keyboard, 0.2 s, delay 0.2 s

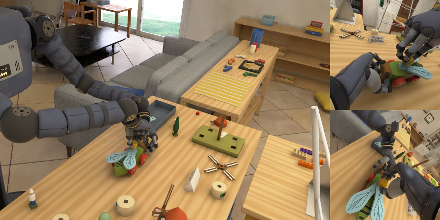R -41 684 954, -1 100 0, 40 1 92, 23, tips 14 28 124, 24 66 125, 5 65 125, -10 43 56, -22 42 51. L -16 753 1003, -36 60 -71, -89 0 46, 26, tips 16 -19 107, 17 -76 108, 6 -43 69, -10 -40 61, -21 -40 56. Camera 781, 6 49 87, 99 -11 0

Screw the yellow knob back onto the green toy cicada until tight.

R> a1 e15 x15 L> x15 middle 0 0 -1 ring 0 -1 -1 little 0 0 -1
